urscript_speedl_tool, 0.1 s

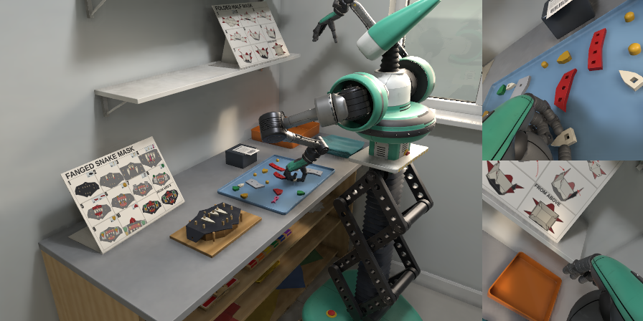R 405 258 2050, 0 100 0, -78 0 62, 96, tips 15 -12 123, 21 106 124, 4 106 125, -13 107 122, -28 104 102. L 224 825 1636, 0 100 1, 95 0 -30, 5, tips 18 -32 106, 18 -61 107, 6 -44 74, -10 -41 66, -22 -39 59. Base. Camera 827, -1 40 92, 100 2 0

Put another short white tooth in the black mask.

speedl(in_tool([0.000, 0.000, 0.000, 0.00, 0.00, 0.00]), a=5) # right
rq_move(0) # right
set_thumb([0.000, 0.000, 0.000]) # right
set_index([0.000, 0.000, 0.000]) # right
set_middle([0.000, 0.000, 0.000]) # right
set_ring([0.000, 0.000, 0.000]) # right
set_little([0.000, 0.000, 0.000]) # right
speedl(in_tool([0.000, -0.001, -0.081, 0.00, 0.00, 0.00]), a=5) # left
rq_move(255) # left
set_thumb([-0.005, 0.015, 0.007]) # left
set_index([-0.006, -0.014, 0.008]) # left
set_middle([0.000, 0.000, 0.000]) # left
set_ring([0.000, 0.000, 0.000]) # left
set_little([0.000, 0.000, 0.000]) # left
set_base([0.000, 0.000, 0.00])
